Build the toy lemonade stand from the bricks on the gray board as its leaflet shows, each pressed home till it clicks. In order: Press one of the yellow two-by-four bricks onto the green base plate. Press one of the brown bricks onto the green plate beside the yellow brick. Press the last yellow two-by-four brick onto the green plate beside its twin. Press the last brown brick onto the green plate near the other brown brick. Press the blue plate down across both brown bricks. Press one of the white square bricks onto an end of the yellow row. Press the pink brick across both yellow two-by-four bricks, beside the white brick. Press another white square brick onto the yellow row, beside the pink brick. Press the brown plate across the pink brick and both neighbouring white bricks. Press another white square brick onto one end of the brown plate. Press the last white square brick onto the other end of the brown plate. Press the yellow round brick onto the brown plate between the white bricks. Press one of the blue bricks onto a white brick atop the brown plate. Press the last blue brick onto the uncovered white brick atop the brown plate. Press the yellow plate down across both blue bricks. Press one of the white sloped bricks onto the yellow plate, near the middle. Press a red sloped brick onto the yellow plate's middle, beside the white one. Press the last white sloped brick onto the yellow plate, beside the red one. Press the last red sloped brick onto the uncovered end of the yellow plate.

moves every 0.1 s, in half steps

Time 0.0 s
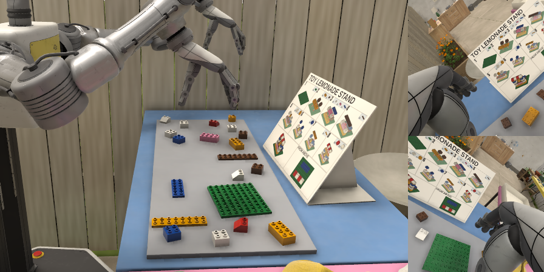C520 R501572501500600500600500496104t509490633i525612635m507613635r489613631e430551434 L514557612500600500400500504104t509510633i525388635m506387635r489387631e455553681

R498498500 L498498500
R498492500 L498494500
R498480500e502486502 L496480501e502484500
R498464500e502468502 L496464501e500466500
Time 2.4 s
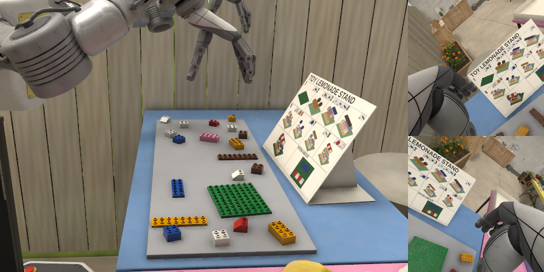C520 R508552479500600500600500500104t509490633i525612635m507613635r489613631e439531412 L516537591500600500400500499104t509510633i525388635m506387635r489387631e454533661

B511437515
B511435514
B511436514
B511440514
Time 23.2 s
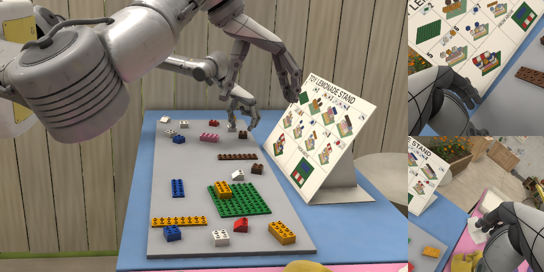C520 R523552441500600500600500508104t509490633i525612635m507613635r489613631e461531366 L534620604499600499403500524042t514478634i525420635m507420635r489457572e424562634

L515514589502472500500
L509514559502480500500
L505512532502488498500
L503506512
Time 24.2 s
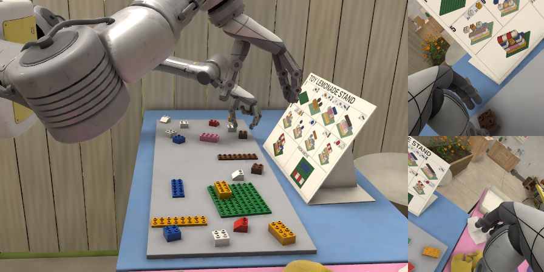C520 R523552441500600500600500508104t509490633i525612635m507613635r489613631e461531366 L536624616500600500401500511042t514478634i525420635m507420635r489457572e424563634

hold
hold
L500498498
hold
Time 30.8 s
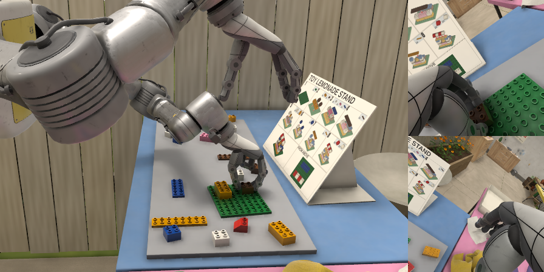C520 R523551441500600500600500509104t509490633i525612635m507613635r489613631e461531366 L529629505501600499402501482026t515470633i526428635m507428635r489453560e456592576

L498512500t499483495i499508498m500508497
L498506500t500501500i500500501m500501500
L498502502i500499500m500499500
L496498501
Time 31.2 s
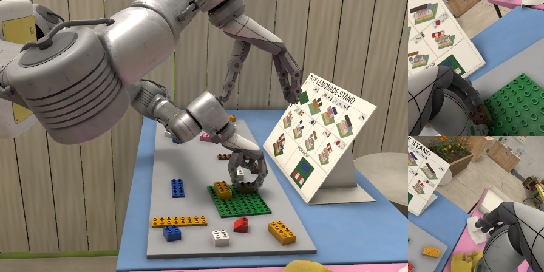C520 R524552441500600500600500509104t509490633i525612635m507613635r489613631e461531366 L529629505501600499402501482029t515472634i526427635m507427635r489453560e456592576

L496494501t500499500i500499499m500499500
Lt500500499i500499500m500499500
Lt499504500i500495500m500495500
Lt499507500i500493500m500493500r500502505
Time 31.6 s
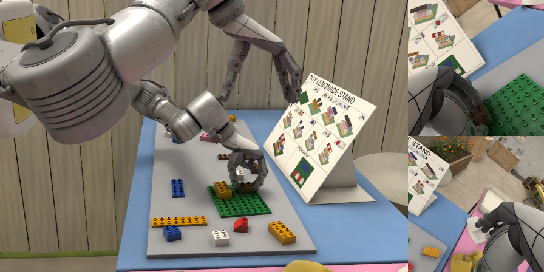C520 R523552441500600500600500508104t509490633i525612635m507613635r489613631e461531366 L529629505501600499402501482033t515473633i526424635m507425635r489453560e456592576

Li500495500m500495500
R503498493 L500490498t500503500r500501506
R514496479 L502476489i500501500r500501506
R525494458 L507468466502496500500e525480464
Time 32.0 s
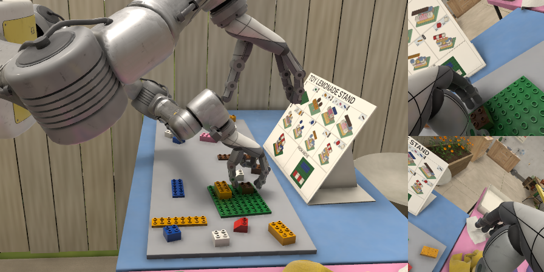C520 R525551439500600500600500509104t509490633i525612635m507613635r489613631e460531365 L529627504501600499402501482043t514479633i526420635m507420635r489455568e457591575

R539492436 L516472435502492500500r500501503e536476431
R553492415 L527478410500490500500t500499501r500501502e538476402
R561494403 L532484393500488500500e533472378
R561494403 L534486384500486500500e526464365
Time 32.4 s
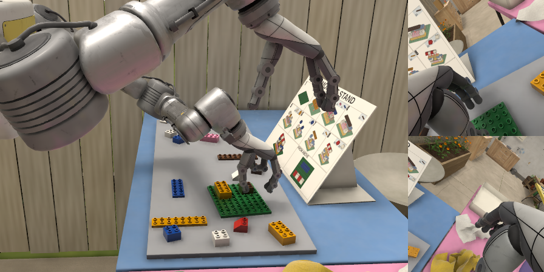C520 R536550421499600500600501509104t509490633i525612635m507613635r489613631e455531360 L535622485500600500403500475042t514478634i526420635m507420635r489457571e465586555

R553496415 L533490382500486500500e518458357
R539502436 L529496389500488500500e512444366
R524508462 L526498402500490498500e511428381
R509508484 L519502428499492496500e507432408
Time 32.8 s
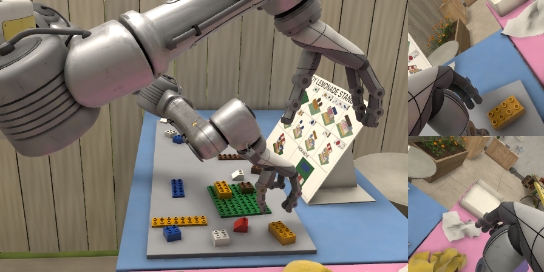C520 R546551406499600501600501509104t509490633i525612635m507613635r489613631e454532359 L542622461498600501406499466042t514478634i526420635m507420635r489457571e468573527

R502504498 L511506459e502456436
L506506482500498498500e496474464
hold
hold
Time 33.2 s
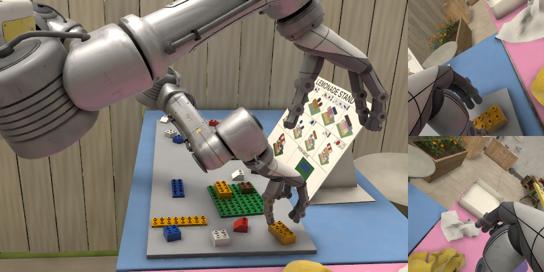C520 R547552405500600500600500509104t509490633i525612635m507613635r489613631e454532359 L544623454499600501407500463042t514478634i526420635m507420635r489457571e468567519

hold
hold
hold
R497496503
R495494503
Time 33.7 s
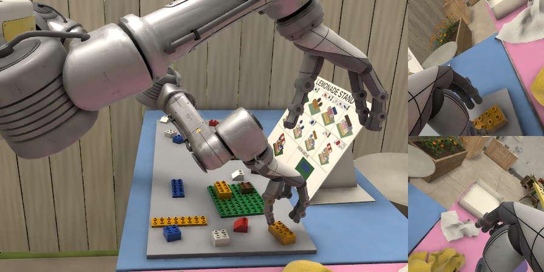C520 R546552405500600500600500508104t509490633i525612635m507613635r489613631e454532359 L544623454500600501407500463042t514478634i526420635m507420635r489457571e468567519

hold
hold
hold
R497498503 L498514502e495498489
L498528502e495496489
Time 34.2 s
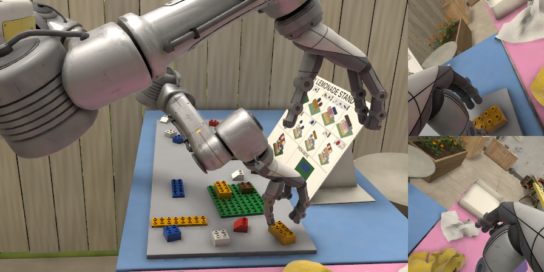C520 R546552405500600500600500509104t509490633i525612635m507613635r489613631e454532359 L544625454500600501407500463042t514478634i526420635m507420635r489457571e468567519

L497528503e497496488
L497520503t500498500m500501501e495498489
L497512503498498498500t501494500i500504501m500505501e498498490
L497506503t501491500i500507501m500508500e498496492
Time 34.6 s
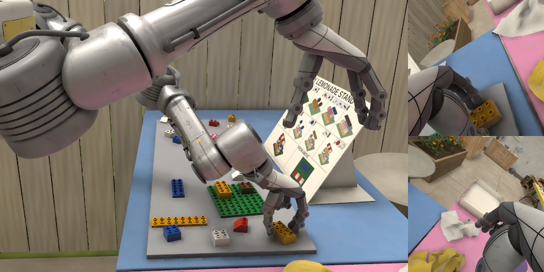C520 R546552405500600500600500509104t509490633i525612635m507613635r489613631e454532359 L544630454500600500407500463038t514476634i526421635m507421636r489457571e468566518

L497500503500500500500t502489500i500510500m500510499
Lt501495500i500506500m500506500
Lt500494498i499504499m500503499
Lt502480493i498510497m500509496r500499497
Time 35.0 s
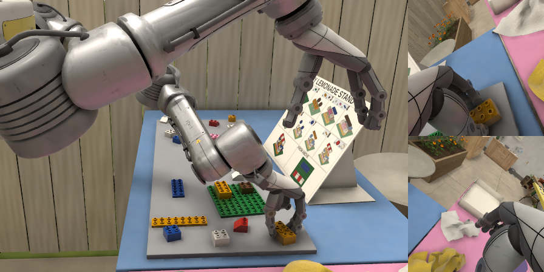C520 R546552405500600500600500509104t509490633i525612635m507613635r489613631e454532359 L544631454500600500407500463028t515471635i526427636m507427636r489457571e468565518

Lt504468488i498515495m499514494r500500497
Lt504465486i498517494m499516493r500500497
Lt504465486i498518494m499517493r500500497
L497496503t504465486r500500497
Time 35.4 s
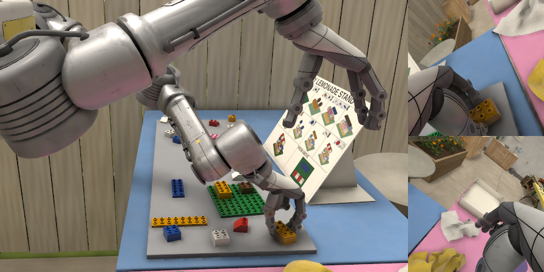C520 R546552405500600500600500508104t509490633i525612635m507613635r489613631e454532359 L544631454500600500407500463026t515469634i526428635m507428635r489456568e468565518

Lt504465486r500500497
Lt504465486r500499497
Lt504465486r500499497
Lt504465486r500499497
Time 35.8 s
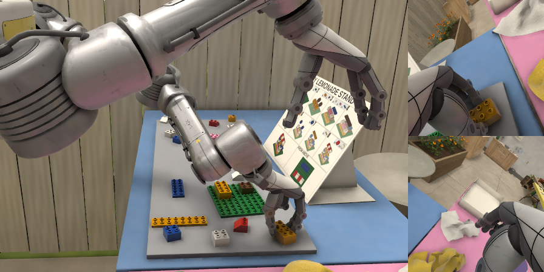C520 R546552405500600500600500509104t509490633i525612635m507613635r489613631e454532359 L544630454500600500407500463026t515469634i526428635m507428635r489456564e468565518

L497488503t504465486r500499497
L495474505t504465486e511474506
L483462518500502500500t504465486r500499499e526458535
L465458538500506500500t504465486r500499499e532462573
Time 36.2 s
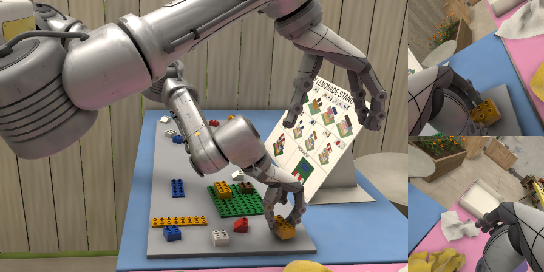C520 R546552405500600500600500509104t509490633i525612635m507613635r489613631e454532359 L543626456500600500407501463026t515469634i526428635m507428635r489454561e472560523

L449464558500510502500t504465486e528476600
L436474573500512502500t504465486
L428486581500512502500t504465486
L424496584501512504500t504465486
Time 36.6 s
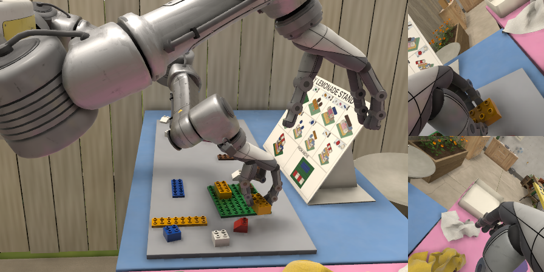C520 R546552405500600500600500509104t509490633i525612635m507613635r489613631e454532359 L530620470502600500404501471026t515469634i526428635m507428635r489454560e477558548

L429506579501512504500t504465486e495506597
L439516569500512502500t504465486e491506580
L457522548501508504500t504465486
L477526526t504465486
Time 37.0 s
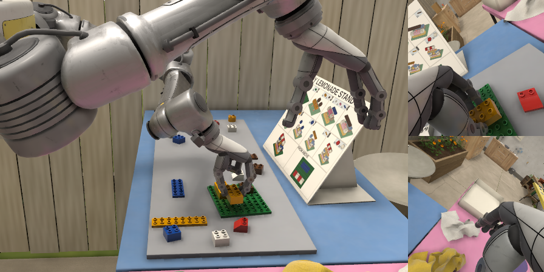C520 R546551405500600500600500509104t509490633i525612635m507613635r489613631e453532359 L518623484501600500402501479026t515469634i526428635m507428635r489454560e475560566

L490522510t504465486
Lt504465486
Lt504465486
Lt504465486
